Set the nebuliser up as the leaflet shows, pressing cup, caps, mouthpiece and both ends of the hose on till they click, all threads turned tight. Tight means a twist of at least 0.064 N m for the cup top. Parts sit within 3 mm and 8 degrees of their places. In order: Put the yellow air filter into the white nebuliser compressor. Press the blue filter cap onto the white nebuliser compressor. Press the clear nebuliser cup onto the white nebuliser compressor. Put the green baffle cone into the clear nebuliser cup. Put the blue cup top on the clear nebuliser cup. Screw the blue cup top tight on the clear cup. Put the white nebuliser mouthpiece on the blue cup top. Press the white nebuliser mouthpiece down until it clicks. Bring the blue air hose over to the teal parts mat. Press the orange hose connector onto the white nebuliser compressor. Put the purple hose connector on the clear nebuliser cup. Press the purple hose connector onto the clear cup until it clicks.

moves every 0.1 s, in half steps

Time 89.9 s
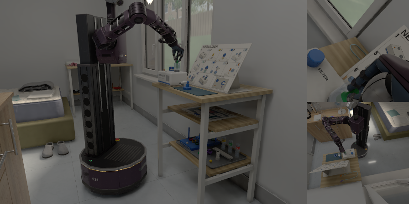C515 R539525602502600503577497564003t512528604i520541605m505545605r492535548l482534544e480460537

R499504501
Rm500493496r500501499l500501499
hold
hold
R499500501t501506498i499498499m500496498
R499498501t500501500i500501500m500500501r500499501l500499501
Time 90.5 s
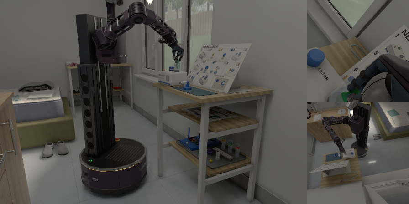C515 R539525602502600503577497564003t512527604i520541605m505546605r492535547l482535543e480460537

Rt500498500i500502501m500502500
R500492503t500497500i501506501m500504500
R500474503t501490499i500515500m500511499r500500502l500500501
R500454500t501478500i500530499m500525499r500500503l501498502
R502452482500496500500t500471500i500534499m500530500l501499505
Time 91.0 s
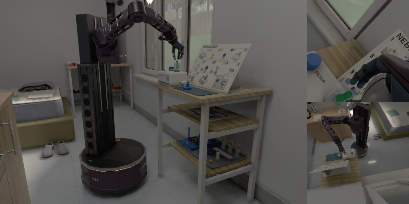C515 R539519602502600503577497564037t513512605i520561606m505564605r492534550l482533545e479459537

R507468461499490501500t500480500i500527499
R515510434499482501500t500491499i500513499r500500502l500500503
R519552416499476501500t500499500
R522578404499474501500r500500502l500500501e493584455
R521580406497474500500r500500502l500500501e494584464
